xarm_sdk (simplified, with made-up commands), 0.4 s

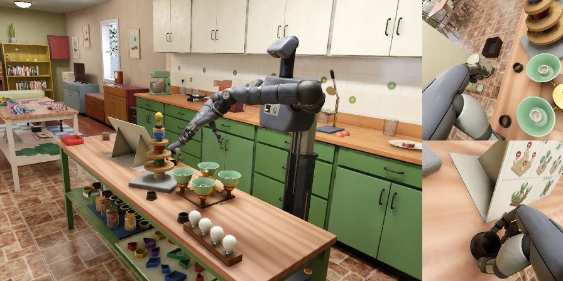R 510 -455 27, 0 0 -100, 83 -56 0, 30, tips 15 16 124, 15 78 126, 6 44 74, -10 40 66, -22 39 60. L 573 142 317, 0 0 -100, -83 56 0, 96, tips 15 22 117, 21 -116 118, 4 -117 119, -12 -117 116, -28 -112 97. Base. Camera 1111 1329 663, -42 -87 -26, -90 43 3
right.set_servo_cartesian([510.1, -454.5, 27.3, 180.0, 0.1, 56.3])
right.set_gripper_position(265)
right.move_thumb(15.0, 16.0, 124.4)
right.move_index(14.8, 77.9, 125.6)
right.move_middle(6.3, 43.7, 74.5)
right.move_ring(-9.8, 40.0, 66.0)
right.move_little(-21.6, 38.9, 59.8)
left.set_servo_cartesian([573.0, 141.6, 317.0, -180.0, 0.1, -123.9])
left.set_gripper_position(850)
left.move_thumb(15.2, 22.3, 117.3)
left.move_index(20.9, -116.1, 117.8)
left.move_middle(3.9, -116.6, 119.4)
left.move_ring(-12.2, -116.9, 115.7)
left.move_little(-27.9, -111.7, 97.0)
base.move(0.0, 0.0, 0.0)

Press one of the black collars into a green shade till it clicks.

right.set_servo_cartesian([510.7, -454.5, 26.4, 179.9, 0.1, 56.3])
right.set_gripper_position(91)
right.move_thumb(16.1, 31.9, 122.1)
right.move_index(16.8, 60.5, 122.4)
right.move_middle(6.3, 43.7, 72.0)
right.move_ring(-9.8, 40.0, 63.0)
right.move_little(-20.6, 38.9, 56.8)
left.set_servo_cartesian([572.9, 141.7, 317.0, -179.9, 0.1, -123.9])
left.move_thumb(15.9, 22.3, 116.9)
left.move_index(20.9, -116.5, 118.0)
left.move_middle(3.9, -116.6, 119.3)
left.move_little(-28.4, -113.3, 95.2)
